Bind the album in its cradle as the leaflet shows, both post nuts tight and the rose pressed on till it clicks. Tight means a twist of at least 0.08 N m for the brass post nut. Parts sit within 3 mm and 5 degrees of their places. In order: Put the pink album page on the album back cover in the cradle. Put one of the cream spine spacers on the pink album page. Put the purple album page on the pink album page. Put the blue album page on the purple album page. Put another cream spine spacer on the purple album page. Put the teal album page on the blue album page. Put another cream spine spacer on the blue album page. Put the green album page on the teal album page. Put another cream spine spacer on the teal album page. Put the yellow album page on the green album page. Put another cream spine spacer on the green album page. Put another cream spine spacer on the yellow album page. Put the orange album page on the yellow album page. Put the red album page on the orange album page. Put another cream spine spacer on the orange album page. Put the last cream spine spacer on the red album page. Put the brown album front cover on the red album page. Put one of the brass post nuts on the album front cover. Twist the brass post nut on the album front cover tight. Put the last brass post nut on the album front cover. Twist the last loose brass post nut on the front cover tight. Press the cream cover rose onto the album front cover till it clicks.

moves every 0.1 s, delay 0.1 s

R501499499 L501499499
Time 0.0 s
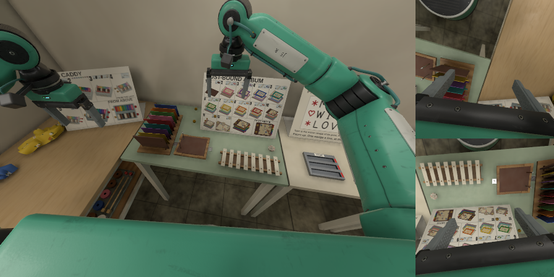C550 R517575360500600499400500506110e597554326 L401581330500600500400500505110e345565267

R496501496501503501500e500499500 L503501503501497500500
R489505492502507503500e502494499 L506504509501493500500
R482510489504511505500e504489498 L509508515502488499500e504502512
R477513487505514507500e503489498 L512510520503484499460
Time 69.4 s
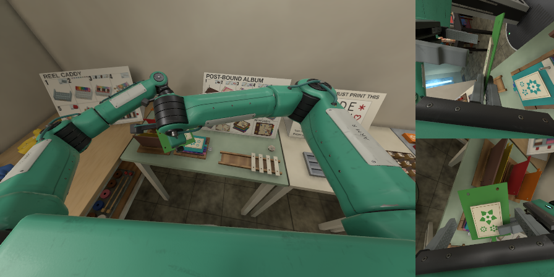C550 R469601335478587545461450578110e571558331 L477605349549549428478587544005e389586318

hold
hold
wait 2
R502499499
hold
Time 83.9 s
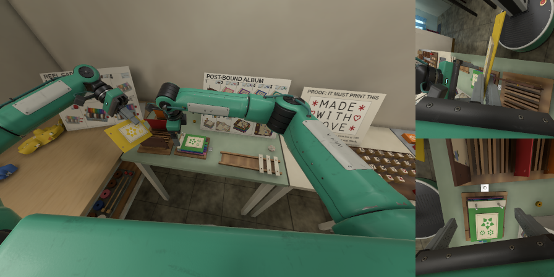C550 R468620354496599517497483598110e562570331 L433598347566563459436576515005e354571286

R503474474512486502500 L528501502501515493500
R503474474512486502500 L532501503502514493500
R503474474512486502500 L535501503502514493500
R502474475511486502500 L536501504501514493500e530510532
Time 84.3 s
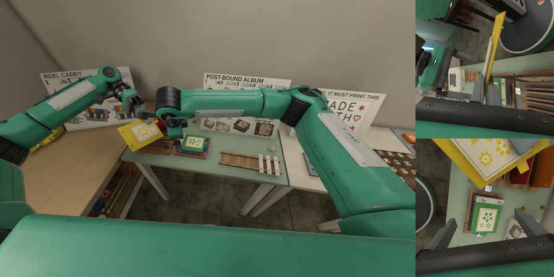C550 R469609343488593534477464591110e568563331 L445599349562557446450581530005e363576297

R502476476511486502500 L538502504501515493500e533509532
R501486483508490501500 L538503503502514493500e534511529
R499496492505494501500 L539504501502513493500e535510527
R499500497503497500500 L538507499501512494500
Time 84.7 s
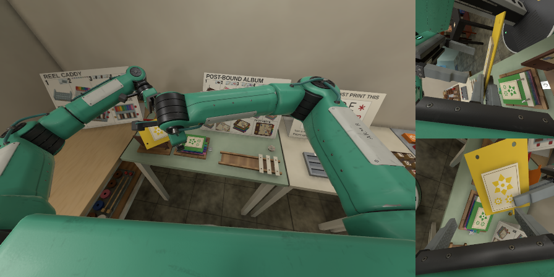C550 R470601336479588543464452580110e572557331 L459600351555553435465585539005e376580311

R500500498501499500500 L537509495501510495500
L531509492501505497500
L522507491
L511504493500500500500
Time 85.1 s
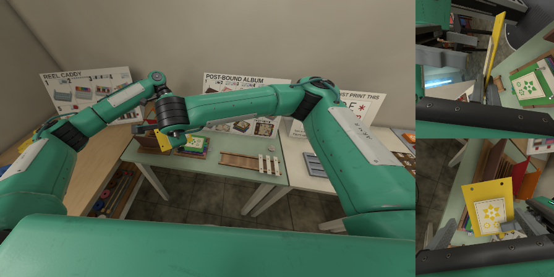C550 R469602335477587545462450578110e572557331 L475605349549550428478587545005e388585318

hold
hold
L501499499
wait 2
R501499499
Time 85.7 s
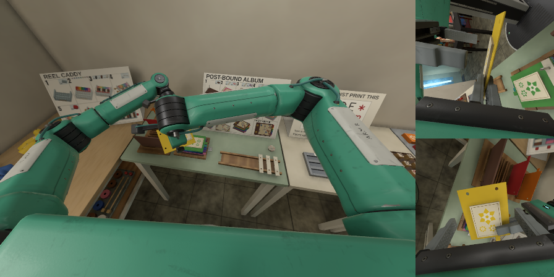C550 R469602335478587545462450578110e572557331 L477606348549549428478587545005e389586318

L502498499
hold
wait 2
R498508504
R495516509
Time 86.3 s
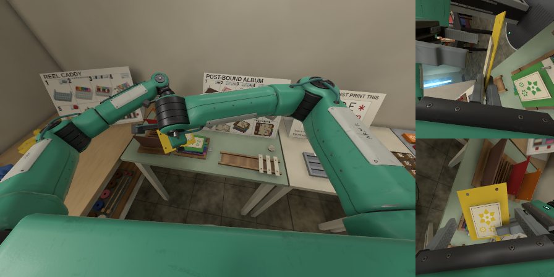C550 R469602335478587545462450578110e572557331 L477605348549549428478587545005e389586319

R495517510
R497512507
R499506503 L501499498
R501501499
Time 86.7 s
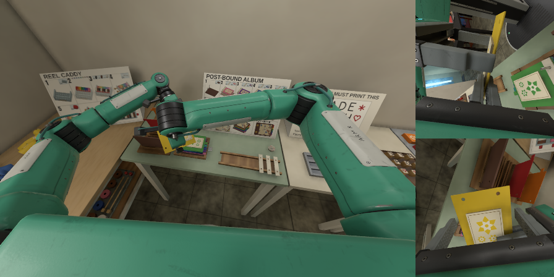C550 R467609339478587544462450578110e571561331 L477605348549549428478587545005e389586318

hold
hold
R501499499500500500484
hold
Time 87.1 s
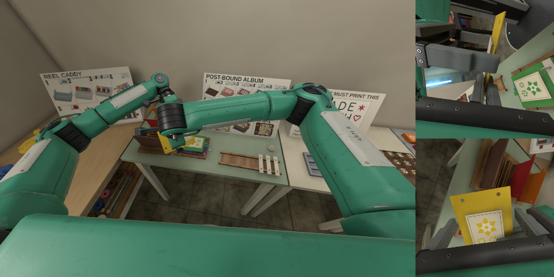C550 R467609339477587545462450578110e571561331 L477605348549549428478587545005e389586319

R501499499
hold
L501499499500501500514
L501499499500501500513
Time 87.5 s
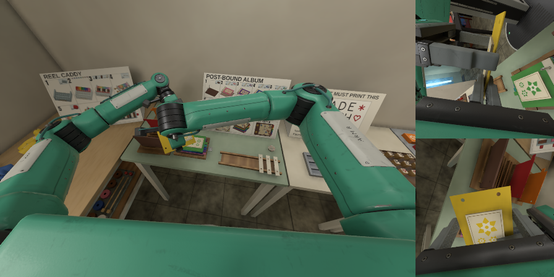C550 R467609339478587544462450578099e571561331 L477605348549549428478587545005e389586319

hold
hold
L500498500
L496492510
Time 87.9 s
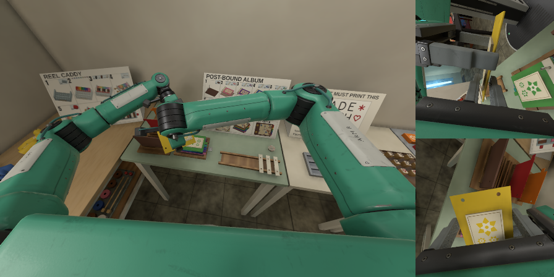C550 R467609339478587544462450578099e571561331 L477605348549549428478587545018e389586319

R502500500500501500500 L491485521500499500500
R504503503497504500500 L487483528500495502500e505485508
R507506506494507500500 L485485530500491505500e501483505
R510509510491510499500 L487492523499487507500e496490500
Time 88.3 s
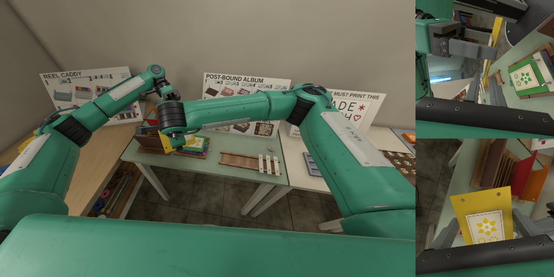C550 R468610340480588542465453581099e571562331 L472600358551550430474586543018e391582321

R512511512489512498500 L492500515499484507500e490495495
R512513513489513498500 L493503511499483508500e487495493
R513513513489513499500 L493503511499483508500
R513513513489513499500 L493503511499482508500
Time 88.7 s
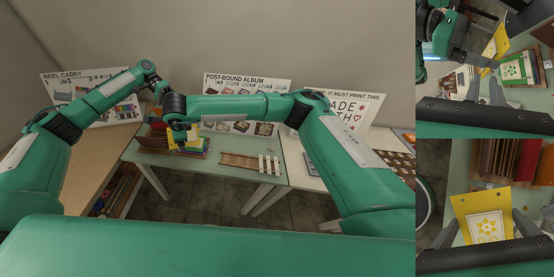C550 R472615345488594532478466591099e572565331 L468600365560555441458584535018e386578319

R513513513489513498500 L493503511499482508500
R512512512489513498500 L492503511499483508500
R512512512489513498500 L492503511499483508500
R512512512489513498500 L492503511499483508500
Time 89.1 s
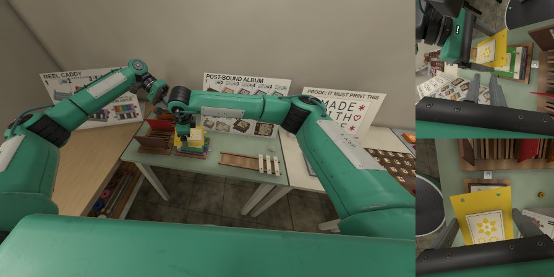C550 R477622352496599515499485599099e572570330 L464602371566562459438577517018e380576315

R511512512489513499500 L492502511499483508500
R508513509492510499500 L493502509499486506500
R506513504496506499500 L496501506499491504500
R503507501 L498500502500495502500
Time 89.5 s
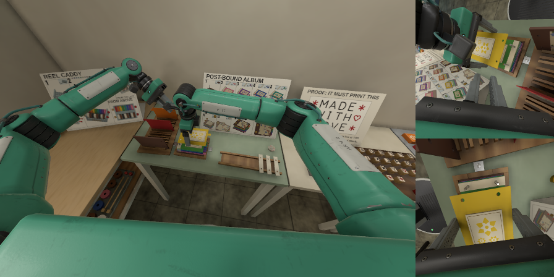C550 R481628357500600501515499599099e571574330 L461603376568568473429570500018e376574312

L500499500e500496501
R501499499500500500500
hold
R500500499 L501500499500499501500
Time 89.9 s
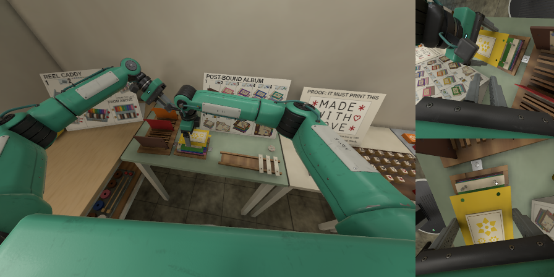C550 R482629357500600500516500599099e571575330 L460603377568569475428570498018e375573311

R493501501499500500500 L499500502499496503500
R488502502 L496501505499491504500
R491502500499500500500 L493502508499487506500
R497503499 L491502510499484507500
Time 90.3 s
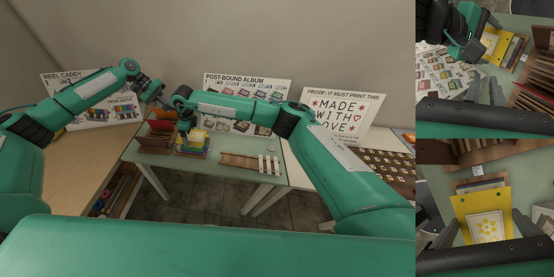C550 R478631358500600499516501599099e567575329 L459605378566572480425566490018e374572311

R502504499 L491502511499483508500
R502506499 L491503511499483508500
R501509499 L490503511499483508500
R500511499 L489503511499483508500
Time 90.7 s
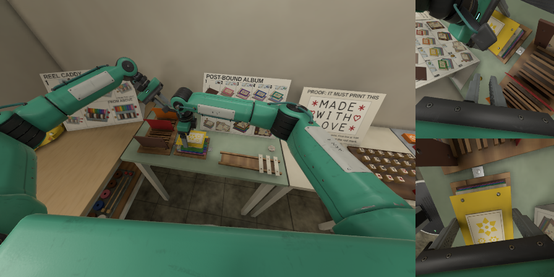C550 R478633358500600498517502599099e567576329 L454606384560579495423556469018e371569309

R501512499 L490503511499483508500
R501512499 L490503511499483508500
R501508499 L490502511499483509500e501490502
R501504499500500500514 L489503510499483509500e501489502
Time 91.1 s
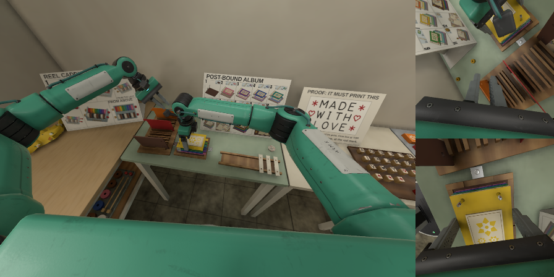C550 R478639358500600498517502599099e566579329 L449608389550586508428546448018e370566308

L489502510499483508500
R502498498 L489503510499483508500
R507488497 L489502510499483508500
R515480495 L489502509499483508500
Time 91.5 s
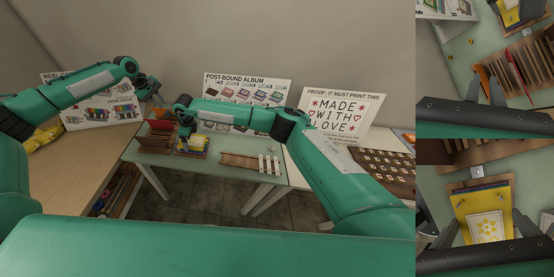C550 R478639358500600498516502599100e567580329 L444610394535592517439536430018e370562309

R531484490 L489501509499483508500
R545494485e546504494 L489503509499483508500
R553500483 L489502509499483509500
R553501483500501500500 L489502509498483509500
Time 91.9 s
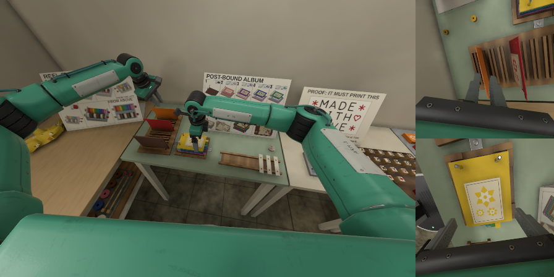C550 R493634353500600499517501599110e580578328 L438611399519596522455528415018e373559311

R552501482 L488502509498483508500e512493511
R552502482500500500500 L488502508499483508500e513494511
R553502482 L488501508500483508500e513494510
R553502482 L489503507499484508500
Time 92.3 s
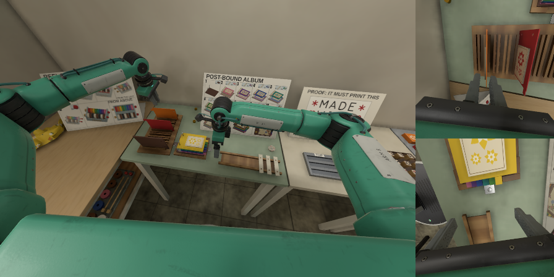C550 R516635346500600500517500599110e603579321 L432613403501598522476522405018e377557315

R553501483 L492506502499488506500
R552501483500501500500 L495510496500493504500
R552501482 L497507495500497502500
R552502482
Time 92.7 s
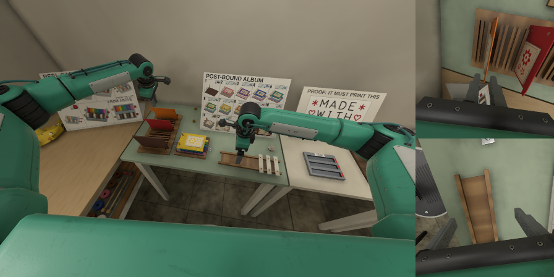C550 R539635339499600500518500598110e624578309 L429616403490597520490519402018e379556317

R551504483
R548507484 L501499499
R538508487
R526508491
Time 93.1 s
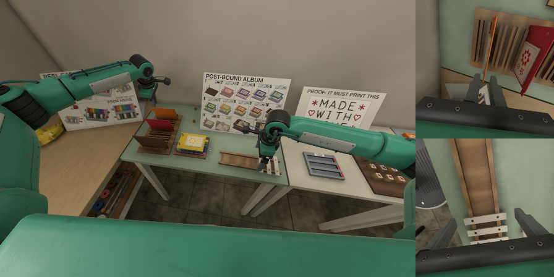C550 R558637333499600500518500598110e642576292 L429616404489597520490519402018e379556317

R513505495
R504502498500501499500
hold
hold
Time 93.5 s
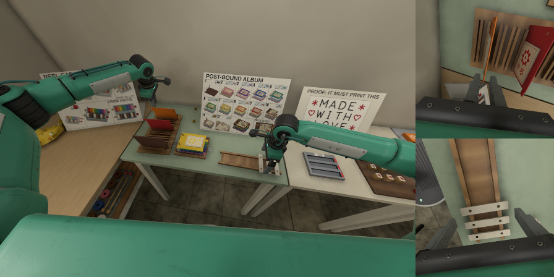C550 R565640331500600500519500598110e647576286 L429616404489597520490519402018e379556317

hold
hold
L499499499
hold
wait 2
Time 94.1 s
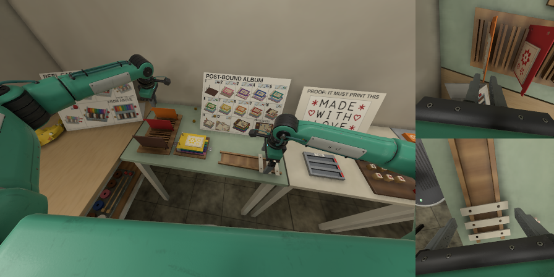C550 R565640331500600500519500598110e647576286 L428616404489597520490519402018e379556317

R496507500e496501505 L500508501500499500500
R493514501 L500517502
R494515501 L501522504501499499500
R497511500 L500523504
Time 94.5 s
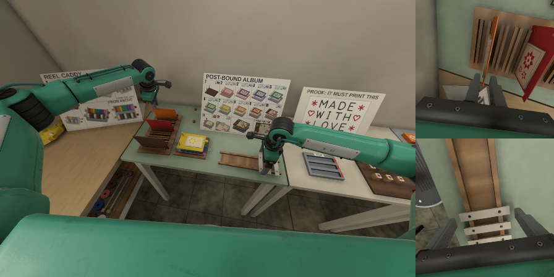C550 R564643332500600500519500598110e645577288 L428620404489597520491519402018e380558318

R500505499 L500519503
L501515502
R500500499 L501508502497500501500
L500501502495500501500
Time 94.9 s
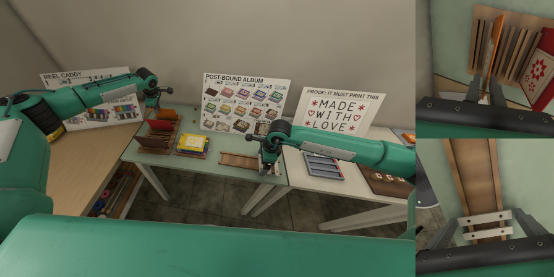C550 R563647332500600500519500598110e645579288 L429630406490597520491519402018e382563319

L501497502497500500500
hold
hold
R500499499500500500484 L499499498500500500482
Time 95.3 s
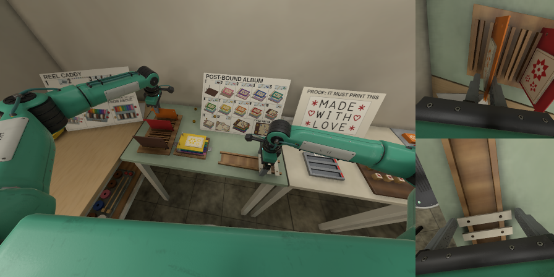C550 R563647332500600500519500598110e645579288 L429630407489598516491515401018e384563321

R500499499
hold
hold
hold
hold
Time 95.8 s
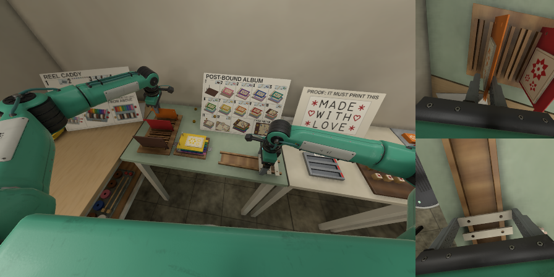C550 R563647332500600500519500598100e645579288 L429630407489598516491515401018e384563321

hold
L500499499
R500497499 L500497499
R498486500 L500485497
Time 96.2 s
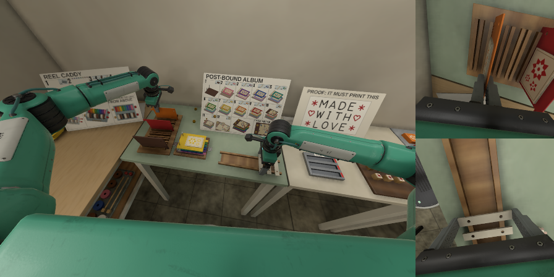C550 R563647332500600500519500598100e645579288 L429630407489598516491515401005e384563321

R493476501e499496504 L500470495e499486500
R478475505e486494521 L499456495e499479500
R462481510 L500447496500501500500e500477500
R454487514 L499447498500503499500e499480498
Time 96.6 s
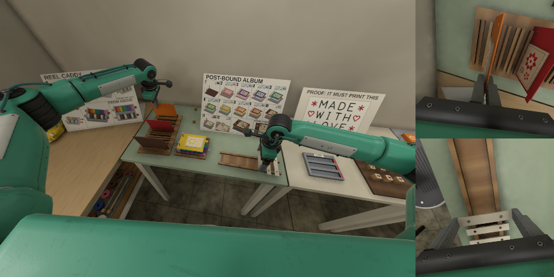C550 R559639333499600500519500598100e642577292 L429618406489598516491515402005e383558320

R451491515500499500500 L499452498500506497500e499484499
R451492514 L499469498500510495500e496492497
R451492513 L500487499501514493500
R451493514 L500498500502517492500
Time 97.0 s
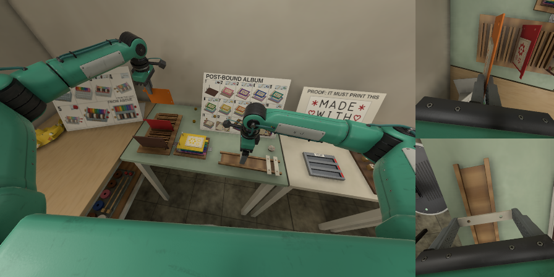C550 R538634339500600499518501598100e626577308 L429599405495598517483516403005e381550318

R451493515 L500500500502517491500
R452493514 L500499499502517491500
R452492514501499501500 L500498499502517492500
R451492514 L501498499501517492500
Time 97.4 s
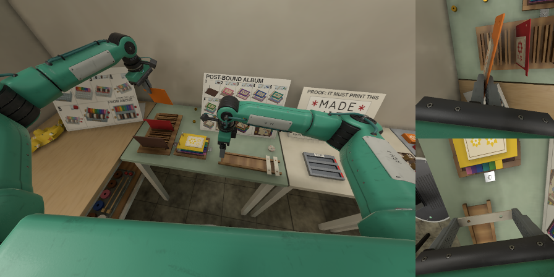C550 R516632346501600499518501598100e606578320 L429599406513597519461522411005e376554314

R452493514 L501498499501517491500
R452493514 L501498499502517491500
R452493514 L501498498502517492500
R453494514501499500500 L501498498502517492500e502505502
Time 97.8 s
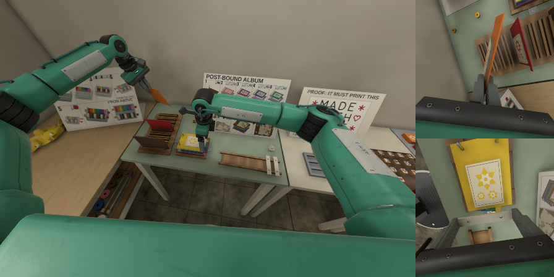C550 R494629352500600499517501599100e584576327 L428599406530594515442530424005e375557313

R456497513 L501498498501516492500
R465501510 L501497498501513493500
R476503507 L501498498501509495500
R489502503 L501498498501505498500
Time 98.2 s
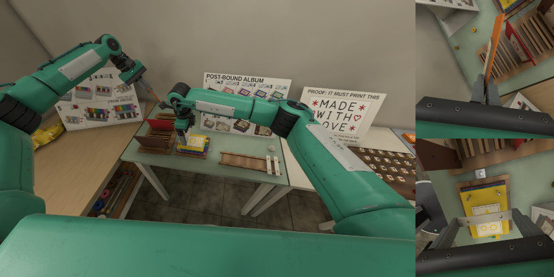C550 R475628358501600500516500599100e564574330 L429598405544590509430540440005e375559313

R497500500500500501500
hold
hold
R494501501500500499500 L499498499500503498500
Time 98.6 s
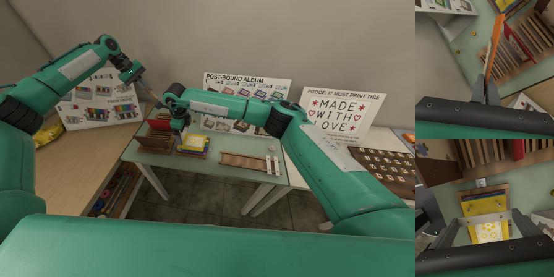C550 R472628359500600500516500599100e561574330 L429598405546589507428542444005e375560313

R487503502 L497497499500507497500
R490503501 L495497499501510495500
R498503500 L494497499501512494500
R501503499 L495495498501513494500
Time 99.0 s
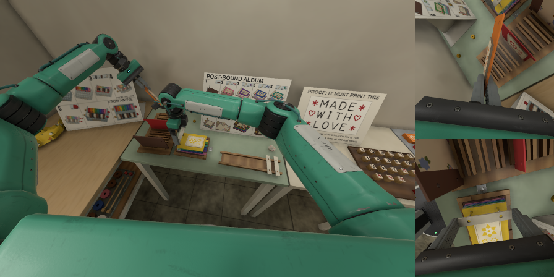C550 R468630360501600499516500599100e556575329 L427597405550586503426545451005e376561314

R502506499 L495495498501513494500
R501514499 L495495498501513494500
R501520499 L495496497501514494500
R501515499 L498497495501514494500
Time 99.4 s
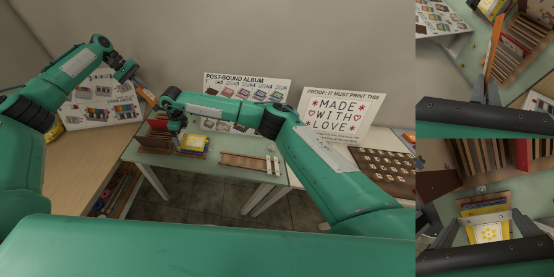C550 R468633360501600500516500599100e556576329 L424596405558581494422554467005e380562317

R501506499500500500514 L502497492501513493500
L506498488501513493500
R501497499 L509499485501514494500
R501485499502498500500 L513499482501514494500e505503503
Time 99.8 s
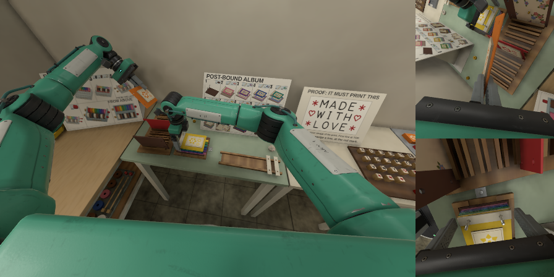C550 R468638360501600499516500599109e556579328 L424595403564575484423561482005e383564319

R501472498504496501500 L518500479501513493500
R501466493508492501500 L521500476501513493500
R502466487511488502500 L523501474501514493500
R503469481512486502500 L525502473501514493500
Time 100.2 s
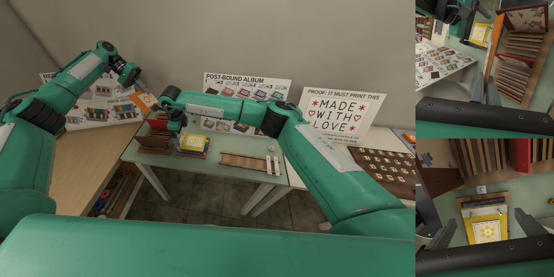C550 R468628359500600506510494599110e558573330 L431596394566569470428570501005e382567318

R503472477512486502500 L526502472501513493500
R502474475512486502500 L525502472501513494500
R502474475512486501500 L525502472501514493500e503508501
R502474475511486501500 L525502473501514493500
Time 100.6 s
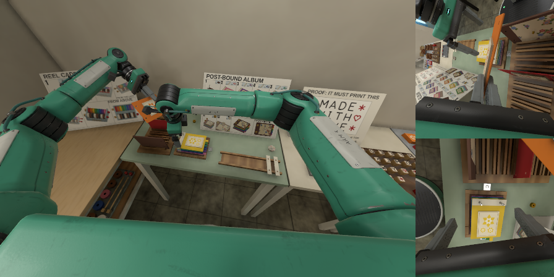C550 R469616350493597524489475596110e566565331 L442597383565563458438576517005e381572317

R503474475511486502500 L525502473501513493500
R503475474512486502500 L525502472501513493500
R502476476511487502500 L525502472501514493500
R500486484508490501500 L525502473501514494500
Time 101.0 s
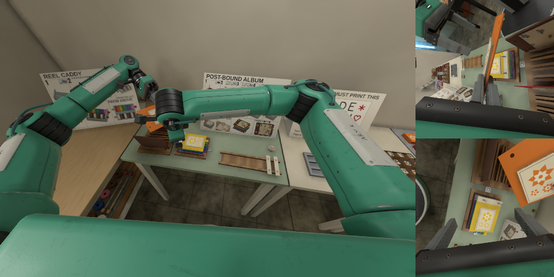C550 R470605339484591539470458585110e571558331 L453599371562557445451582530005e382576316

R499497492505494501500 L525503473501513494500
R499500497503497500500 L525504473501513493500e509509504
R500499498501499500500 L527506473501512494500
R501499498 L528507474501510495500
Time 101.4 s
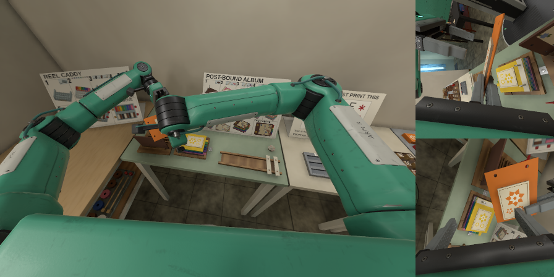C550 R469602335478586545462450577110e572555331 L464600359555552434467585540005e385581317

L527508476500508496500
L523508482
L518507488500501499500
L510504493
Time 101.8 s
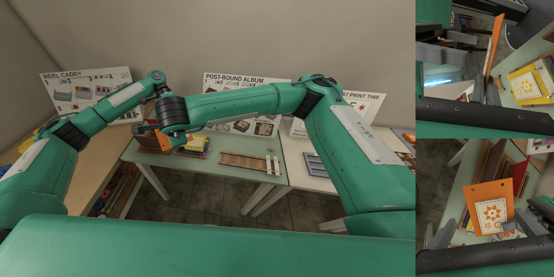C550 R469601335478586545462450577110e572555331 L475604350549549428477587544005e389586319

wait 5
L501499499
hold
hold
R499509505
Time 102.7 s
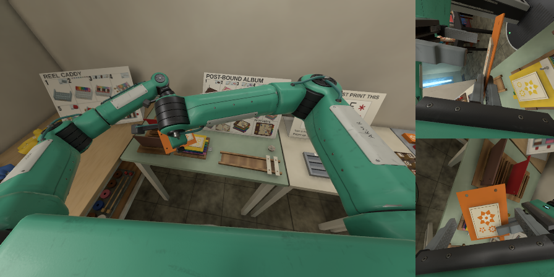C550 R469602335478587545462450578110e572555331 L478605349550549428477587544005e389587319

R497519510499499500500
R497519509
R498513506500500501500
R499506502
